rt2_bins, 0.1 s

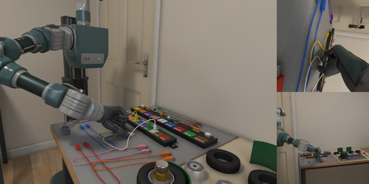R 524 -75 12, 55 56 -62, -72 70 0, 7, tips 15 31 124, 15 62 126, 6 44 74, -10 40 66, -22 39 60. Base. Camera 980 -445 293, -72 66 -21, 67 74 3

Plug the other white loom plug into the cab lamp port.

0 128 128 128 128 128 128 254 128 128 128 128 128 128 128 128 128 128 128 128 128 128 128 128 128 128
